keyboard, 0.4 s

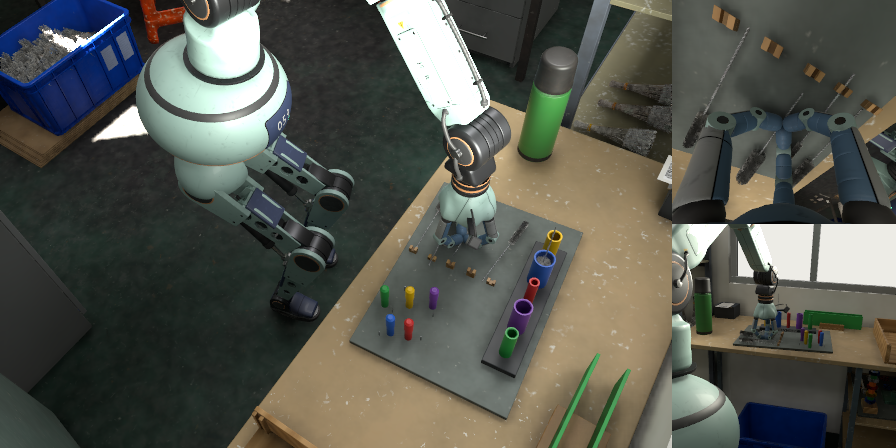R 158 895 614, 0 100 -2, -85 1 52, 1, tips 0 -11 133, 7 4 134, -7 4 134. Base. Camera 905, -6 80 59, 100 8 0

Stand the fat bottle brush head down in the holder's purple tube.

> r4 x1 thumb 0 2 -2 index -3 -2 -2 middle 2 -2 -2
